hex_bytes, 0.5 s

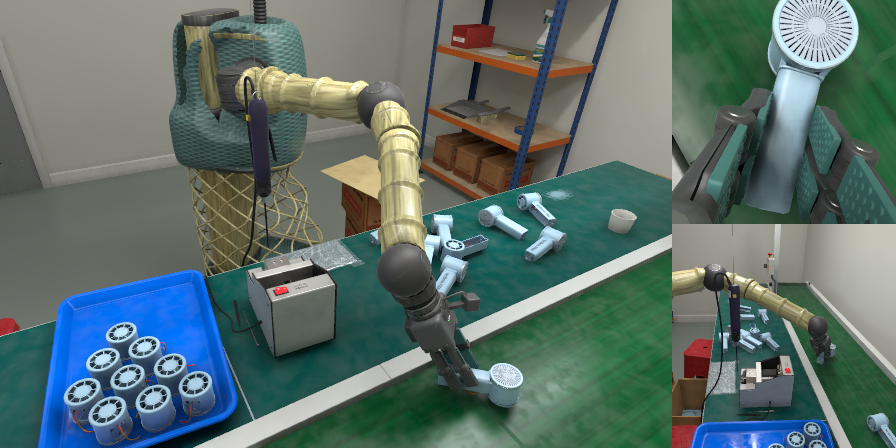R 239 623 529, 52 84 -15, -29 0 -96, 28. Camera 672, 1 52 85, 100 -2 0

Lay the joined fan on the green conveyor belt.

7F87FD87E800800800FFF
